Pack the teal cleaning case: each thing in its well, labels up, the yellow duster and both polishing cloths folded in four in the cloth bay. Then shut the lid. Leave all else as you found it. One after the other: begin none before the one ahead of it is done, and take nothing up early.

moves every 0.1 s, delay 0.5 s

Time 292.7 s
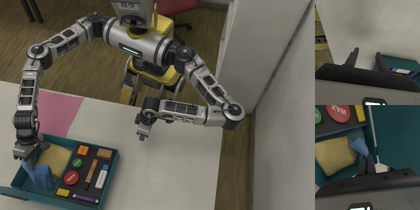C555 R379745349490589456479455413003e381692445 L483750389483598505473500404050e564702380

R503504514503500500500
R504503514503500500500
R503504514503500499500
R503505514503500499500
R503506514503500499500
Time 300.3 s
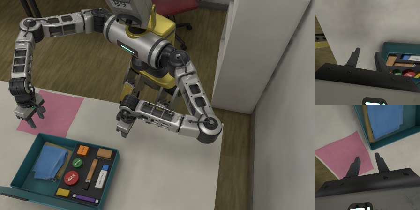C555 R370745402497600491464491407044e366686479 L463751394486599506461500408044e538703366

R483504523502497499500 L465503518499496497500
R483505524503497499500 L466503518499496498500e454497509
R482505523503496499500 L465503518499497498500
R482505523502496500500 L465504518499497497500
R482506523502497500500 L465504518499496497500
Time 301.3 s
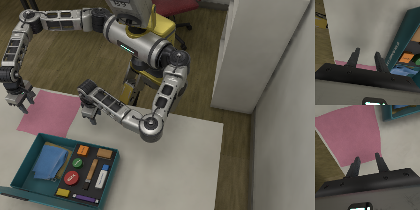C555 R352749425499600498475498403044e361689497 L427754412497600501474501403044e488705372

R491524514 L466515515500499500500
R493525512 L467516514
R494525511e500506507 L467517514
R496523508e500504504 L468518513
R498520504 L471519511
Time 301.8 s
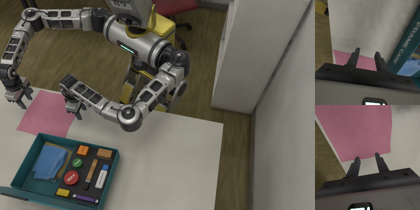C555 R345759435500600500478500403044e359693505 L408760421500600500478500403044e470707384

R499517501 L479520508
R500514500 L487520505
R500510500 L494516501
R500507500 L498512500
R500504500 L499506500
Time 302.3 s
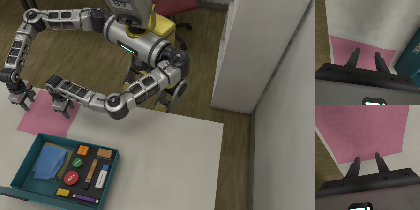C555 R343771440500600500478500403044e359697507 L391769428501600500478500402044e457710400

hold
L500500500
hold
hold
hold
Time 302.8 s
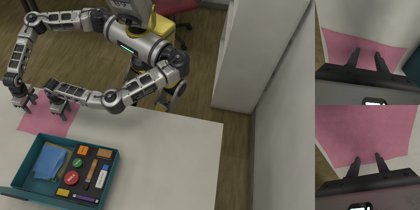C555 R343776440500600500478500403044e359699506 L388776429500600500478500402044e455714405

R500503500 L500503500
R500506500 L500506500
R500507500 L500507501
R500505500499499500500 L500505500500501500500
R500504500 L500504500
R500504500500500500500 L500503500e498498501
R500503500 L500503500
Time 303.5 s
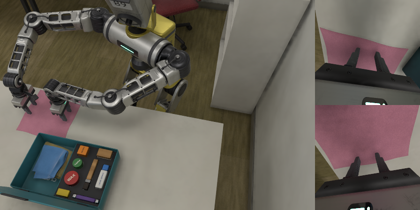C555 R343777440500600500478500403044e359699506 L388778429500600500478500402044e456715406

R500503500 L500503500
hold
L500502500
hold
hold
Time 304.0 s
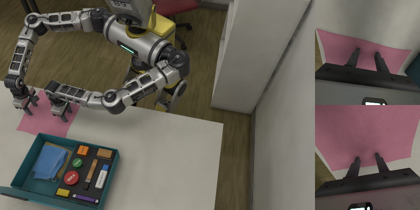C555 R342780440500600500478500402044e359700506 L388780429500600500477500403044e455715406

R500502500500500500492 L500502500500500500492
hold
R500502500500500500492 L500502500500500500492
hold
R500502500500500500492 L500502500500500500492
hold
R500502500500500500492 L500502500500500500492
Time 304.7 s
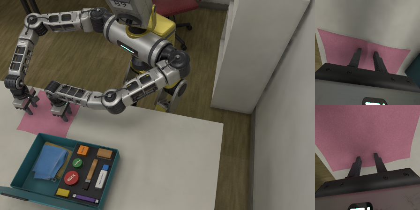C555 R342780440500600500478500402036e359700506 L388780430500600500477500403036e455715406

hold
R500502500500500500494 L500502500500500499495
hold
R500502500500500499497 L500502500500500500497
hold
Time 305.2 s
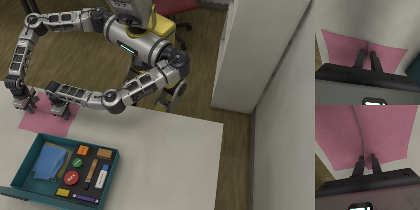C555 R342780440500600500478500402013e359700506 L388780430500600500477500403012e455715406

R500503502500500500497
hold
R499503501
R499503501501500500500
R499502501
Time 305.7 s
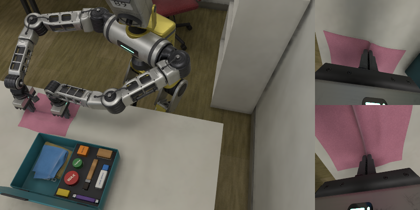C555 R343780439500600499478500402003e359700505 L388780430500600500477500403002e455715406

hold
hold
hold
hold
hold
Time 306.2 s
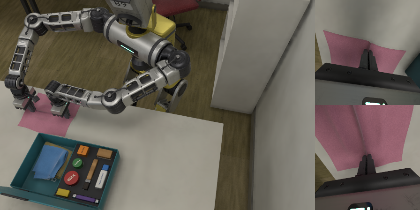C555 R343780440500600500478500402002e359700506 L388780430500600500477500403002e455715406

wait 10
R499499501 L501499499
R500496500 L501495498
R500492499 L501491498
R501488499 L502488499
R501486499 L502486499501499500500
R502485499 L502485498
R502484498 L502484497
R502484498 L503484498500500499500
R503483497 L503484497
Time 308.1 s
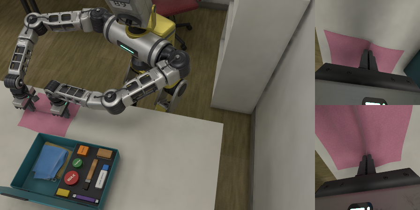C555 R343777439500600500478500402002e359699506 L388777429500600500477500403002e456713405

R503484496 L503484496
R504484495 L504484495
R504485495 L504485495
R505485494 L504485494
R505485494 L505485494
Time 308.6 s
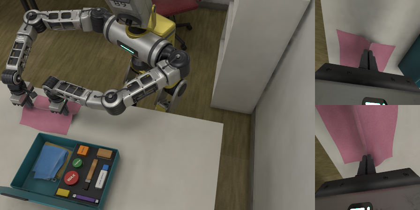C555 R344769439500600500478500402002e359696507 L389769428500600501478501402002e456710402

R505485493 L506485493e504488491
R505486493 L505486493e504489492
R505487492 L505487492
R506487491 L506487492
R506487491 L507487490
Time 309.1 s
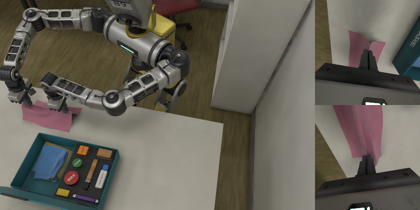C555 R346761436500600500478500402002e359694506 L391761426500600500478500402002e458707399

R506488490 L507487490
R506489489 L506489489
R506490488 L506490489
R506491487e503491488 L506492487
R506493486e503492487 L506493486
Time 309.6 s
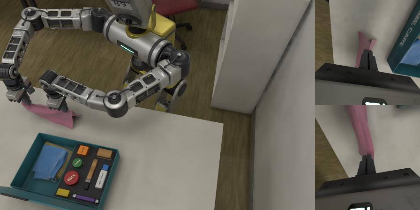C555 R349754432500600500478500402002e360691503 L394754422500600500478501402002e460702394

R506494485e503495487 L506494485
R506496485e503498485 L506495485
R505498485e503500485 L506498484
R505499484 L506499484
R505500484 L506499484
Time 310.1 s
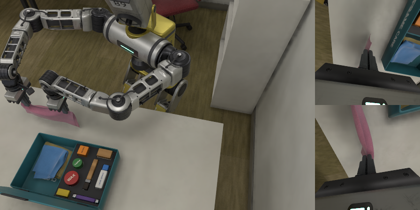C555 R352748426500600500478500402002e361687496 L397748415500600501478501402002e465700388

R505500484 L505500484
R505500485 L505500485
R504500487 L505500486
R503500489 L504500488
R503500490 L503500490
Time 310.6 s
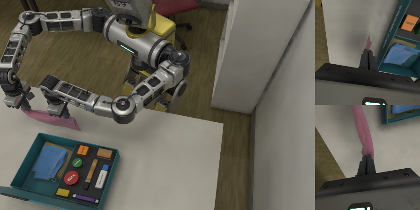C555 R355746418500600500478500402002e362687490 L400746408500600501478501402002e468699385

R502500492 L502500492
R501500494 L502500494
L501500497
hold
hold
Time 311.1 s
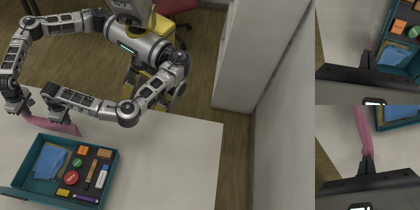C555 R358746411500600500478500402002e365687482 L403746400500600501478501402002e472699381

hold
R500500500
hold
hold
hold
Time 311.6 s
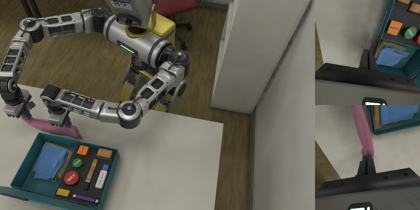C555 R358746408500600500478500402002e366687480 L404746397500600501478501402002e473699381

hold
hold
hold
hold
hold
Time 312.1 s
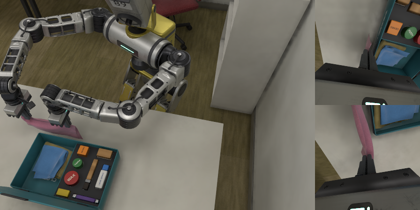C555 R358746408500600500478500402002e366687480 L404746397500600501478501402002e473699381

R500502502 L501502502
R501504505 L501504505499500500500
R502507508499501501500 L502507507498500500500
R502508509498500501500 L502508509498500500500
R502509511498500500500 L503509511498500501500
R502510512498500500500 L503511512498500501500
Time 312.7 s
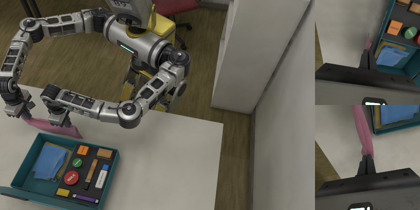C555 R358746408500600500478500402002e366687480 L404746398500600501478501402002e473699381

R503511512497500501500 L503512513497500501500
R503512513497500501500 L503511514497500500500
R503512514496500501500 L503511513496500501500
R503512513496500501500 L504512513496500501500e496501503
R503512513495500501500 L504512513495500501500
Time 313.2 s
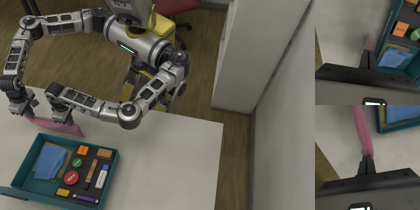C555 R360751413499600497478497403002e363689487 L405751403499600497478497402002e473701381

R503511513495500501500 L503511512495500501500
R502511513495500501500 L503512513495500501500
R502511512494500501500 L503512513494500501500
R503512512494500501500 L503512512494500501500
R503512513494500502500 L503511512494500501500
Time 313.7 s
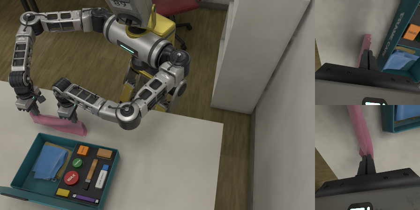C555 R361757420497599489478489403002e360692497 L406757410497599489478489403002e472703382

R503511513494500502500 L503511513494500501500
R503511513494500501500 L503511513494500501500
R502511512494500501500 L503511513494500501500
R502511512494500501500 L503511513494500502500
R503511513494500502500 L503511513494500502500
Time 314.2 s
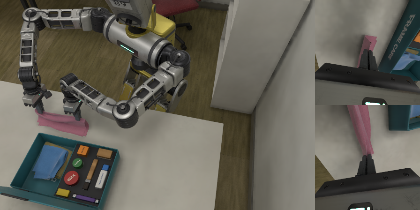C555 R363763426495598480478480404002e359694507 L408763416496598480479480404002e469705385

R503510513493500502500 L503511513493500501500
R503510513493500502500 L503510513493500501500
R503510514493500501500 L503510513493500501500
R503509514494500501500 L503509514494500502500
R503508514495500501500 L504508515494500501500
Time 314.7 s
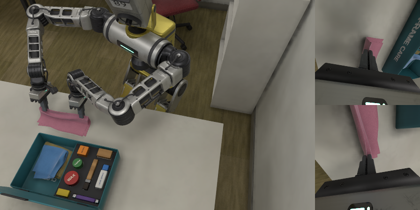C555 R364769433493595470479469407002e360697518 L409769423493595469479468407002e465707389

R503507514495500501500 L504506514495500501500
R503505513495500501500 L503505513496500501500
R503504512496500501500 L503504511497500501500
R502503509 L502503510497500500500
R501502507498500501500 L502502508498500500500
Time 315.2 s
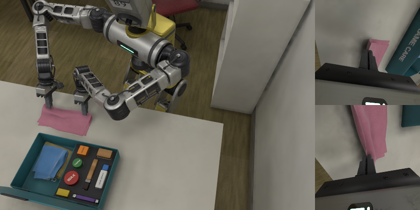C555 R366774440490590459480457412002e363700530 L411774430490590458481457412002e460710396

R501502506 L501502505
L501501502499500500500
hold
L500500500
hold
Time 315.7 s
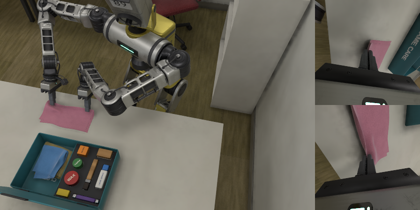C555 R367776447489587452481451415002e366701539 L412776436489587452481451415002e456712404

R499499500500500500526 L500500500500500500526
hold
R500500500
hold
hold
hold
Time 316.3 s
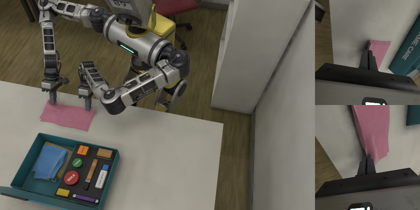C555 R367776448489587452481451415013e367701540 L413776437489586451481450416013e456712404

R501495502 L500497502
R501490505 L501492504e498494501
R501484508 L502487507e497491502
R503482509500501500500 L502485508
R503482507500504498500 L503483507
R503484503501507497500 L506483504501500500500
R504489497503510495500 L511484498503498501500
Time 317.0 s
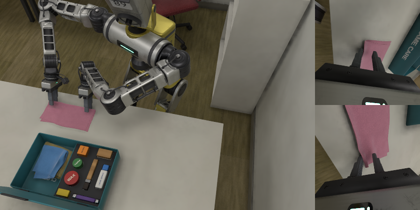C555 R368776448489587452481451415028e367701541 L413776437490586451481450416028e456712405

R504495493504513493500 L515487492504497501500e508488482
R504498491504515493500 L520488486505496500500e512477475
R504498491504516493500 L523489482506496500500e515472473
R505497491504516492500 L525489480506496500500e520479470
R505497491504516492500e491496478 L525489480506495500500
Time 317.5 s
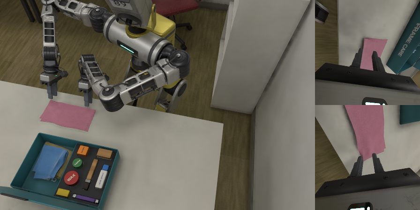C555 R369766451488588453473452416028e369699545 L415767440489587452481451415028e455708403

R505496490504517492500 L525488480507495501500
R505497490504517493500 L526489480507495501500
R505498491504516492500 L526491479506495500500
R505498491504516492500 L525491479506494499500
R506499491504516493500 L525493478506494500500
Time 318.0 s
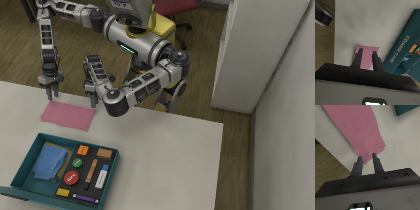C555 R371765447489592463448462423028e365699537 L425762433491591459487458410028e462698392

R507500492504516494500 L525494478506494500500
R508503492504517495500 L525496477506494499500
R509505493504518496500 L524497477507493499500
R509507493505517497500e497499477 L525497476507493499500
R509507493505517497500e497498478 L525497476506493499500
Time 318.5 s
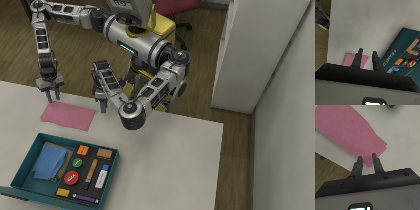C555 R374763442493596474420479444028e361697524 L440755421493595471498471404028e482696374

R509507493504518497500 L525497477506493500500
R509507494504518496500 L524497477506493500500
R510506493504517496500 L524497476506493499500
R510507493505517497500 L524497477506493499500
R510508493505517497500 L523497478505494499500
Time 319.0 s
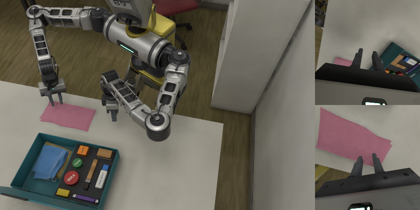C555 R379765438494598484405489470028e359697513 L453753409497598482509483402028e506697365

R509507494504516497500 L521497480505494500500
R508506495503514497500 L517498483504495500500
R507505496503511498500 L514498486503496499500
R504503497502508499500 L510499490503497499500
R503502498501506499500 L507499494
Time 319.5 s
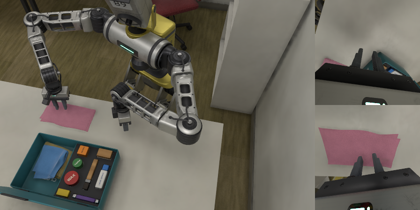C555 R384769434496600494400497502028e360699502 L466752397499600493522494403028e531698365

L503500497501499500500
L501500499
hold
R500500500
R500500500500500500528
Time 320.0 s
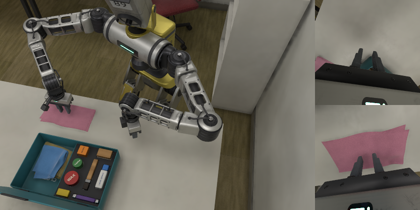C555 R387772432499600499402500522028e360701497 L473751389500600500529500404028e542698367

R500504500
R500507500
R500509500
R500509500
R500510500
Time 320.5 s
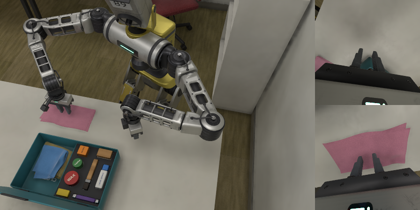C555 R387772432500600499403500524036e360701497 L474751389500600500529501404028e544698368

R500510500
R500508501501500500500
R500505501
R500503500
R500503500
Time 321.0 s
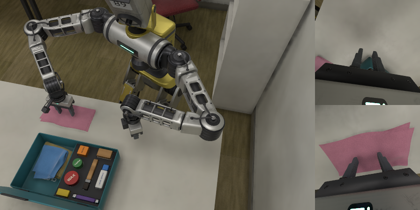C555 R387776432500600500403500524056e360703497 L474751389500600500529500404028e544698368

R500503500
R500503500
hold
R500502500
hold
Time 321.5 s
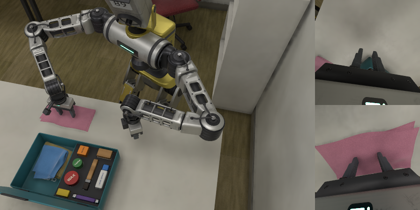C555 R387779432500600500403500524056e361704496 L474751389500600500529500404028e544698368

hold
R500502500500500500492
hold
R500502500500500500492
R500502500500500500492
R500502500500500500492
R500502500500500500492
R500502501500500500492
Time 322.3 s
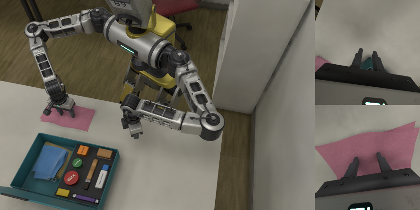C555 R387780432500600500403500524048e361705496 L474751389500600500529500404028e544698368

R500502501500500500492
R500502501500500500492
R500502500500500500492
R500502500500501500492
R500502501501501500492
